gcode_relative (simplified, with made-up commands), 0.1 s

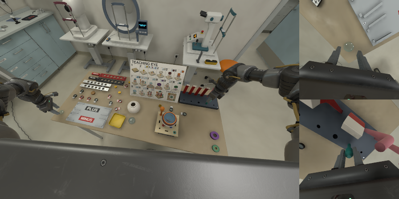R 572 -429 929, 0 0 -100, 62 -78 0, 23. L 415 734 899, 0 0 -100, -84 -55 0, 50. Base. Camera 120 5 1582, 54 4 -84, 7 -100 0

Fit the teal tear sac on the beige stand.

T1 G91 G1 X0.0 Y0.2 Z0.8 A0.0 B0.0 C0.0 S16.7
